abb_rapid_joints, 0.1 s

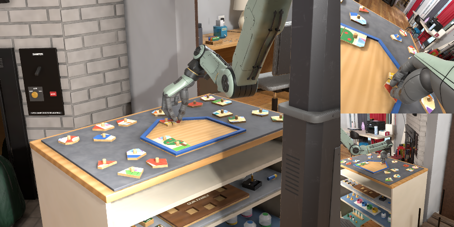R joints 17 29 71 37 -95 -79, 661 -43 41, 1 0 -100, 38 92 0, 3, tips 19 45 149, 31 65 150, 9 68 150, -13 49 76. Torso joints 706. Base. Camera -801 851 615, 82 -48 -31, -52 -85 -5
MoveAbsJ [16.5,29.4,71.3,36.9,-94.6,-78.9], vmax, fine, tool0;
g_MoveTo 2.8;
Set_thumb [19.4,44.7,148.7];
Set_index [31.1,65.0,149.8];
Set_middle [8.5,68.1,149.7];
Set_ring [-13.5,49.3,75.6];
Set_torso [705.8];
Set_base [0.0,0.0,0.0];

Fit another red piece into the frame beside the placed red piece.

g_MoveTo 4.7;
Set_thumb [19.4,43.5,148.8];
Set_index [31.1,66.1,149.9];
Set_middle [8.5,69.2,149.8];
Set_ring [-13.5,49.4,75.5];
Set_base [-0.1,0.0,0.0];
